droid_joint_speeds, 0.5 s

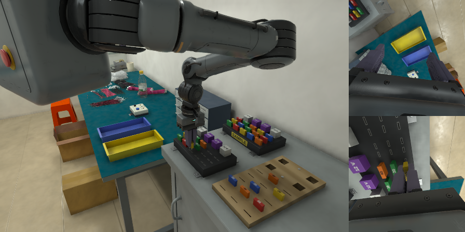R joints 78 36 -108 112 -70 -18 99, 372 -160 81, 0 0 -100, -91 42 0, 9. L joints 149 41 -121 138 -65 36 -152, 320 184 415, 0 0 -100, -42 91 0, 94. Torso joints 724. Base. Camera -226 -577 550, 69 57 -44, 62 -78 -3

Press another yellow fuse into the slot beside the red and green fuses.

[-0.02, -0.01, -0.01, -0.02, 0.02, -0.02, -0.01, 1.00, 0.00, 0.00, 0.00, 0.00, 0.00, 0.00, 0.00, 0.00, 0.000, 0.000, 0.000, 0.000]
